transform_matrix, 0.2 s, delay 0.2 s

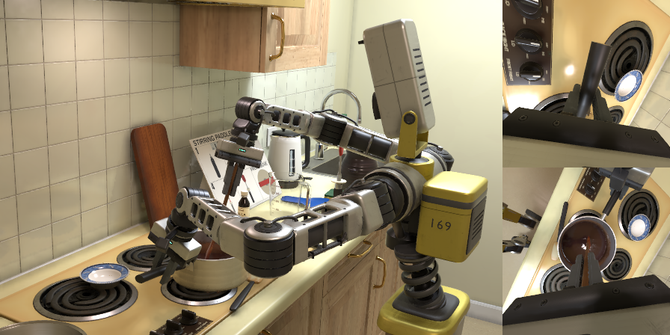R 436 177 247, 7 29 -95, 69 68 26, 9. L 465 402 93, 41 4 -91, 91 2 41, 23. Base. Camera -375 1341 673, 52 -81 -25, -83 -55 4
right matrix: -0.722 0.688 0.075 0.436 0.676 0.679 0.287 0.177 0.147 0.258 -0.955 0.247; gripper: 0.009
left matrix: -0.033 0.910 0.414 0.465 0.999 0.018 0.041 0.402 0.030 0.415 -0.909 0.093; gripper: 0.023
base: 0.000 0.000 0.000

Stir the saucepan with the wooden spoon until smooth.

right matrix: -0.731 0.676 0.093 0.448 0.660 0.666 0.347 0.219 0.172 0.315 -0.933 0.252; gripper: 0.000
left matrix: -0.038 0.909 0.415 0.466 0.999 0.023 0.041 0.402 0.028 0.416 -0.909 0.092; gripper: 0.017
